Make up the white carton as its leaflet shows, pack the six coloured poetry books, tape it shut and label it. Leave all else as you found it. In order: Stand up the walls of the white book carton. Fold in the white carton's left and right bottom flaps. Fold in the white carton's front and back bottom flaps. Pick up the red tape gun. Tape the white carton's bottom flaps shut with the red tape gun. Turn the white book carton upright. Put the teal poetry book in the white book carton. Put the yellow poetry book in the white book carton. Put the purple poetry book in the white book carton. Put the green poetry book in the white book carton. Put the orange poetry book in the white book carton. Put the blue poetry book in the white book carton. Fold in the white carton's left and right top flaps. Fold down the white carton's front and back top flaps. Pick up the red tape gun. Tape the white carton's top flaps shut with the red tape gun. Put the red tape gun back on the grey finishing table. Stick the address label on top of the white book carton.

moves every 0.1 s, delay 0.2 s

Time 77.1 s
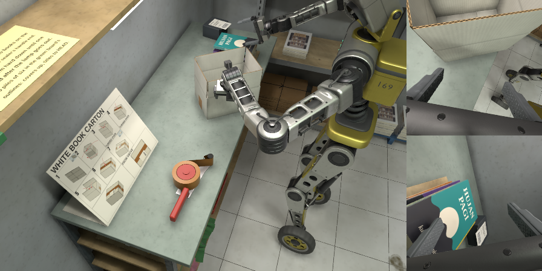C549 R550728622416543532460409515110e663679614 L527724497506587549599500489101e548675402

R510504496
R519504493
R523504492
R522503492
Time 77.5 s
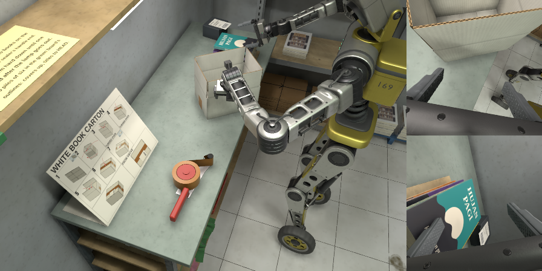C549 R551730621415542532461409515109e664681614 L527724497506587550599500489101e548675402

R516496494
R512489496
R522490492
R536500486
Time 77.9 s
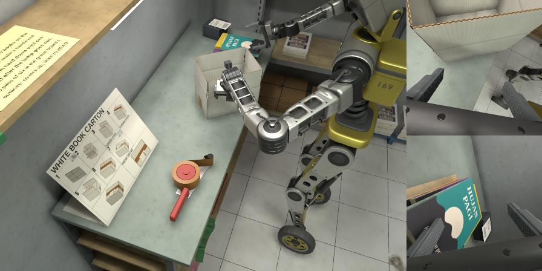C549 R560729618415542532461409515110e673678613 L527724497506587549599500489101e548675402

R538513486
R529524490
R511530496
R494528502
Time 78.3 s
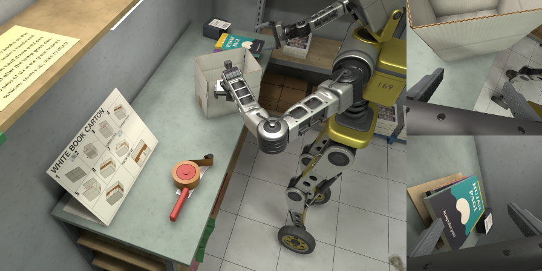C549 R574731613416543533460410515110e683675612 L527724497506587550599500489101e548675402

R479517507e478512503
R471505511
R473500510
R481499507
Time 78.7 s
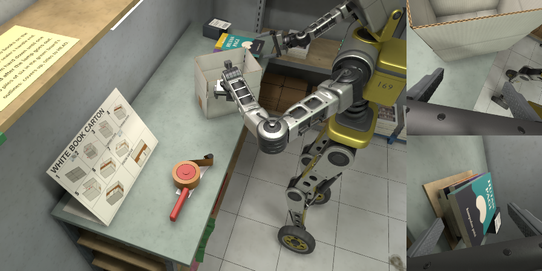C549 R572741613415542532460409515110e677680612 L527724497506587549599500489101e548675402

R491497504
R499494501500500500460
R503488499500500500460
R504480498500500500460
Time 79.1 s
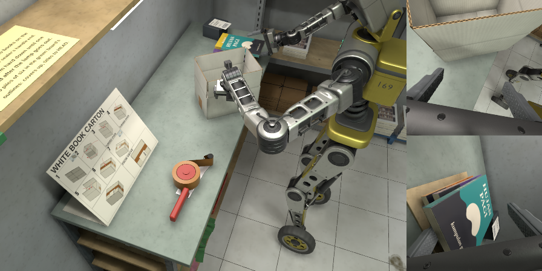C549 R563740617415543532460409515110e671682613 L527724497506587549599500489101e548675402

R505477498500500500460
R505476498500500500460
R503485498500500500470
hold
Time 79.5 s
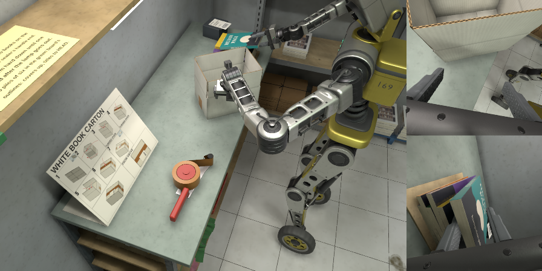C549 R564733616415543532460409515030e674678613 L527724497506587549599500489101e548675402

R501501500
hold
R500496500
R500473499
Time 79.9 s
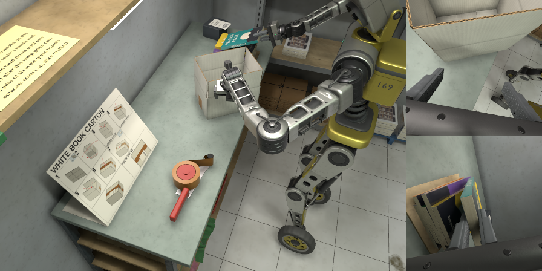C549 R565729616415542532461409515016e676676613 L527724497506587549599500489101e548675402

R498447498
R495434495
R491435492501499502500
R481440486501494501500
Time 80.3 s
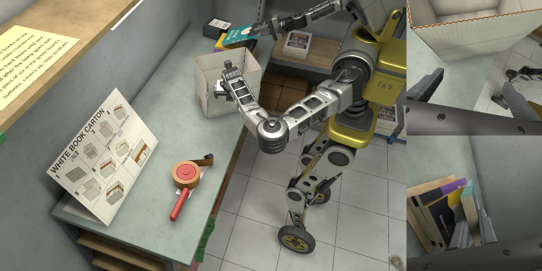C549 R565718615416544532459410516016e678672613 L527724497506587549599500489101e548675402

R472447478500488500500
R464456468500485500500e468487506
R462466460500483499500
R469475450501483499500
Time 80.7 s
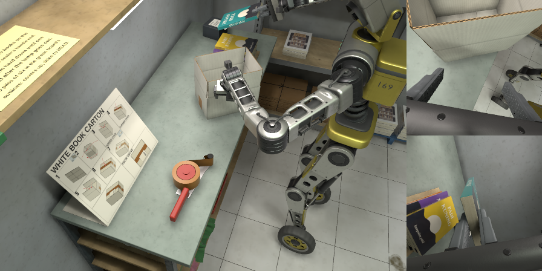C549 R557691609414545524457411513016e674666614 L527724497506587549599500489101e548675402

R478482442501484499500
R487488436500485499500
R494493434500486499500e470493496
R497495434500486499500e468491493
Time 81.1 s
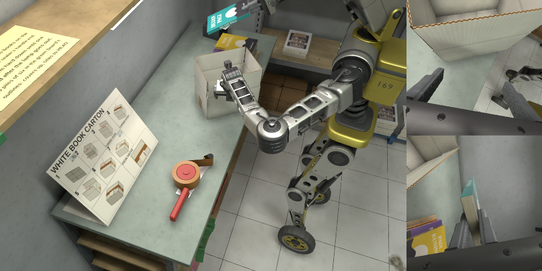C549 R543680587412548501452412501016e657662615 L527724497506587549599500489101e548675402

R497498434500486498500e465491491
R497506436501486497500
R498512443501488496500
R499510466500493498500
